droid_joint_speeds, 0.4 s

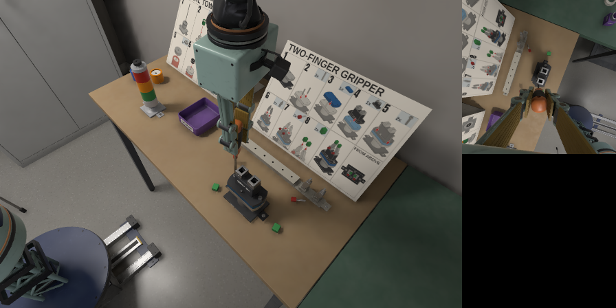R joints 35 37 96 -1 47 44, 688 -457 245, -1 0 -100, -98 -21 1, 31. Torso joints 152. Base. Camera 428 -722 687, 40 44 -80, 73 -69 -1

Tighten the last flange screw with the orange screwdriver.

[-0.01, 0.00, 0.01, 0.00, -0.02, -1.54, 1.00, 0.000, 0.000, 0.000, 0.000]
